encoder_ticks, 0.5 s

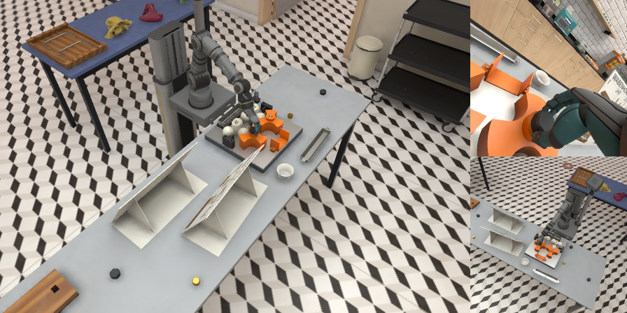R joints 21 5 11 111 -20 29 28, 507 -101 135, 1 -1 -100, 91 -42 1, 35, tips 12 17 105, 21 64 106, 6 65 106. Torso joints 470. Base. Camera 1196 -1126 1334, -41 52 -75, 78 62 1
2291,2106,2171,3313,1822,2373,2367,35,12,17,105,21,64,106,6,65,106,470,0,0,2048

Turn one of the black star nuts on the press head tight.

2153,2185,2134,3214,1568,2644,2968,17,14,34,100,19,52,103,5,53,102,470,0,0,2048
